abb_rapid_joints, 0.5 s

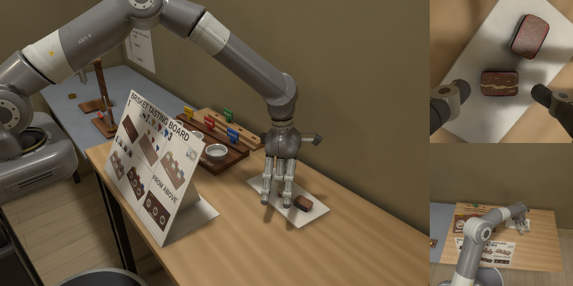R joints 11 57 -31 78 14 51 94, 640 -371 66, 5 -17 -98, -90 -44 3, 68, tips 0 -47 176, 30 125 157, 0 45 178, -30 122 159. Torso joints 832. Base. Camera 34 -770 651, 54 65 -54, 76 -65 -1
MoveAbsJ [10.6,57.5,-31.1,78.5,13.9,51.5,94.1], vmax, fine, tool0;
g_MoveTo 68.0;
Set_thumb [0.0,-46.8,176.0];
Set_index [30.3,124.8,156.7];
Set_middle [0.0,44.5,178.4];
Set_ring [-30.3,122.4,159.1];
Set_torso [832.4];
Set_base [0.0,0.0,0.0];

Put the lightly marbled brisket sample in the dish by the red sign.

MoveAbsJ [10.9,59.8,-30.3,78.4,15.4,48.4,94.3], vmax, fine, tool0;
g_MoveTo 50.9;
Set_thumb [0.0,-37.8,176.0];
Set_index [30.3,124.7,156.8];
Set_middle [0.0,34.8,178.4];
Set_ring [-30.3,125.2,156.4];
